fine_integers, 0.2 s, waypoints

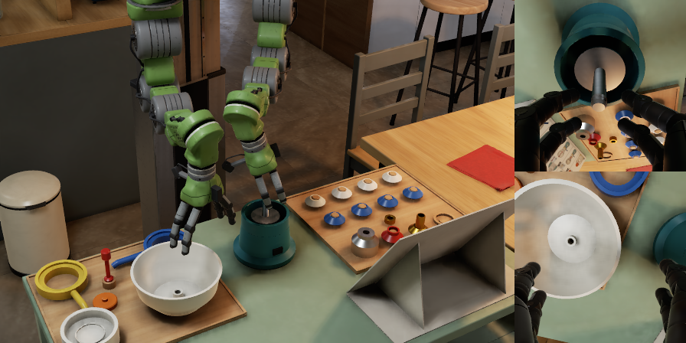R 493 -369 183, 0 0 -100, -14 99 0, 126, tips 18 -74 147, 18 74 147, -18 74 147, -18 -74 147. L 468 -138 170, 16 26 -95, -87 50 0, 45, tips 18 30 146, 18 -30 147, -18 -29 146, -18 29 146. Base. Camera 1540 -1131 1144, -64 56 -53, 65 76 2
49275,-36866,18344,-2267,31314,51,12610,1842,-7385,14667,1842,7367,14673,-1842,7366,14673,-1842,-7367,14672,46811,-13842,16996,-14292,24780,2189,4471,1838,3031,14642,1842,-3040,14653,-1842,-2908,14600,-1842,2901,14599,0,0,0

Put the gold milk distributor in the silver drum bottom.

49279,-36854,18349,-2267,31316,27,12610,1842,-7381,14669,1842,7362,14675,-1842,7362,14675,-1842,-7362,14675,47681,-12242,18119,-14306,24775,2226,4560,1838,3094,14640,1842,-3080,14646,-1842,-2989,14578,-1842,3101,14599,3,16,2
